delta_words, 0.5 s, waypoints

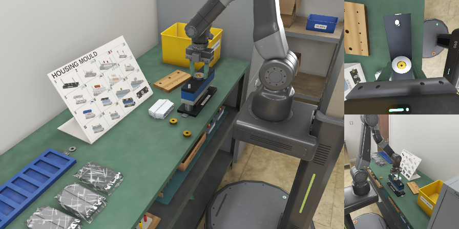R 103 624 1154, 0 100 0, 88 0 -47, 51. Base. Camera 761, -1 59 81, 100 2 0

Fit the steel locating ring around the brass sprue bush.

R up 1 tipaway 0 open 11
